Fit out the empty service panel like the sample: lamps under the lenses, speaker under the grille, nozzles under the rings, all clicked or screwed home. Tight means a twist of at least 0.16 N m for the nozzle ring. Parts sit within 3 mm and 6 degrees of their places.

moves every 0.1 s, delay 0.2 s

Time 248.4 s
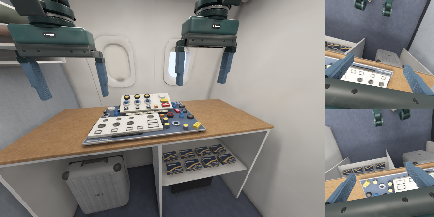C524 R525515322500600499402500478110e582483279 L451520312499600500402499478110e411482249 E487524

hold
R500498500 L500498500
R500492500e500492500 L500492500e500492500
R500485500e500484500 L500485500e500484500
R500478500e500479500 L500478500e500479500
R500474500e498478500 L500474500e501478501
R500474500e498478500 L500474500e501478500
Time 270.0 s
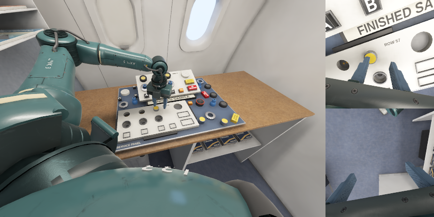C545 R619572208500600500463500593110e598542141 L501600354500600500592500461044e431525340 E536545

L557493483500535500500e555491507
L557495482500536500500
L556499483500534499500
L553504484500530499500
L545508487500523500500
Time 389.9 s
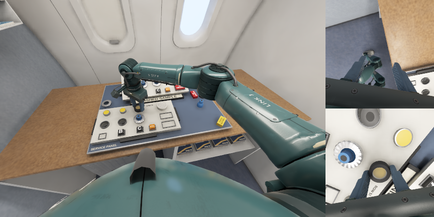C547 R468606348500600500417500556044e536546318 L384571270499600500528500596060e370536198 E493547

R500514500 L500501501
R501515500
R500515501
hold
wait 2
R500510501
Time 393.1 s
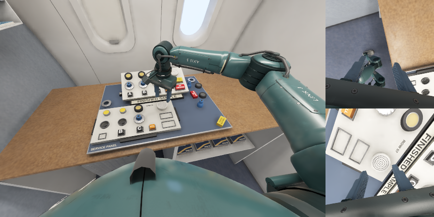C547 R506592352500600500418500557054e573539318 L384571270500600500528500596060e370536198 E493547

R558501507
R558503507e540498482
R556506507500500499500
R553508507
R543512506
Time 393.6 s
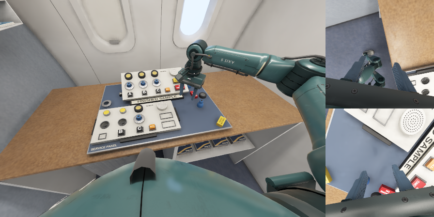C547 R537594356500600500418500557054e595539309 L384571270499600500528500596060e370536198 E493547

R534512505
R522510503
R513508502
R505505501
R502502500
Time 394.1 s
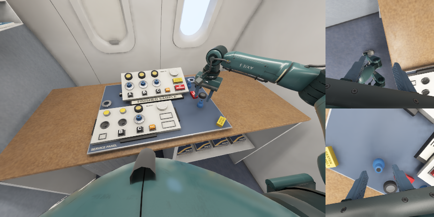C547 R553599358500600500417501556054e603541303 L384571270499600500528500596060e370536198 E493547

hold
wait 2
R500504500500500500478
R499509500500499500500
R500513500
R500513501
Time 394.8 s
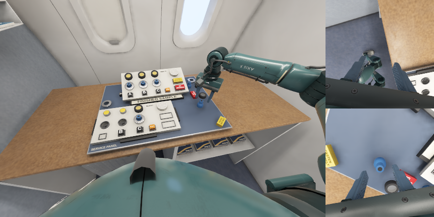C547 R553600358501600500417501556049e604542303 L384571270499600500528500596060e370536198 E493547

R500510501
R499507500
hold
hold
R500500500
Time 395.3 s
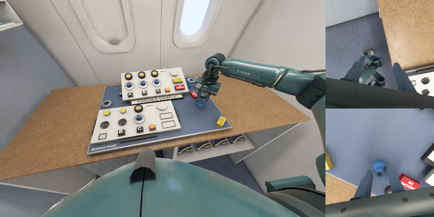C547 R553606358501600500417501556032e603544303 L384571270499600500528500596060e370536198 E493547

hold
R500500500500500500468
hold
hold
hold
hold
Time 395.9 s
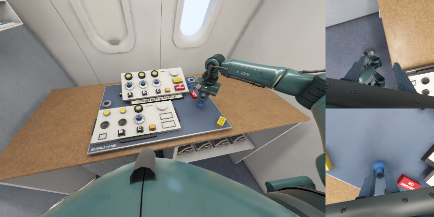C547 R553606358501600500417501556019e603544303 L384571270499600500528500596060e370536198 E493547

hold
R498494499
R494487498
R480481494
R466479489
R453479485
R446481483e473490518
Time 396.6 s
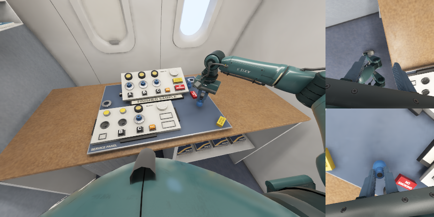C547 R547600356500600500417501556018e600542306 L384571270499600500528500596060e370536198 E493547

R443483482499500500500
R442485481
R440487480
R441490481
R440492481
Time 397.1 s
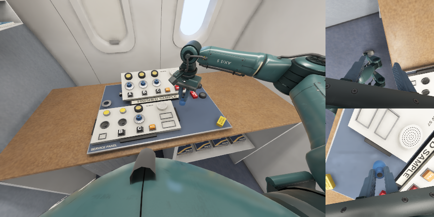C547 R519591347501600499417501556018e583537315 L384571270499600500528500596060e370536198 E493547

R441493481
R440495481
R440498481
R440502480
R441505481
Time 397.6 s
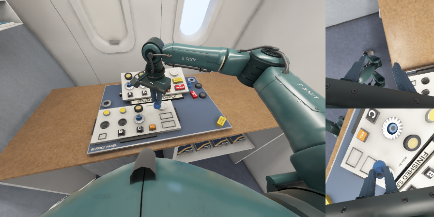C547 R487587337501600499417502556018e556536320 L384571270499600500528500596060e370536198 E493547

R445509482
R451513484
R462516488
R473517492
R485515496
